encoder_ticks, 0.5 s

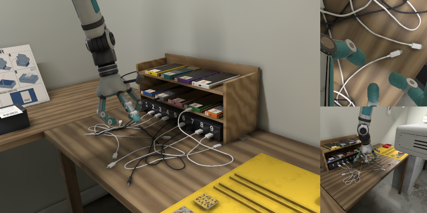R joints -16 45 119 139 -22 70, 487 58 90, 6 -24 -97, -96 25 -12, 44, tips 0 -30 132, 113 -36 128, 18 24 133, -18 24 133, -113 -37 129. Torso joints 824. Base. Camera 165 -793 459, 45 83 -34, 86 -50 -7
1868,2559,3400,3630,1801,2848,44,0,-30,132,113,-36,128,18,24,133,-18,24,133,-113,-37,129,824,0,0,2048

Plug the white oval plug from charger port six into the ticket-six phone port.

1902,2566,3404,3720,1773,2938,43,0,-30,132,113,-36,129,18,24,133,-18,24,133,-114,-36,129,824,0,0,2048
